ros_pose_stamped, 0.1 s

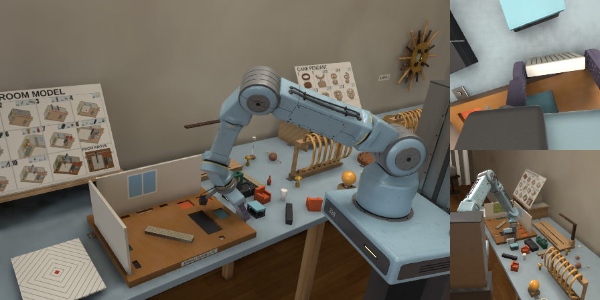R 395 -279 16, -46 -8 -88, -16 99 0, 64. Base. Camera 794 753 702, -29 -87 -40, -96 29 7
pose: {position: {x: 0.3947, y: -0.2786, z: 0.0162}, orientation: {x: 0.080, y: -0.967, z: 0.020, w: 0.241}}
gripper: {position: 0.0645}
base: {forward: 0.0000, left: 0.0000, turn_left: 0.000}

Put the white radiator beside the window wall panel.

pose: {position: {x: 0.3948, y: -0.2787, z: 0.0163}, orientation: {x: 0.080, y: -0.967, z: 0.020, w: 0.241}}
gripper: {position: 0.0245}
base: {forward: -0.0002, left: -0.0001, turn_left: 0.000}
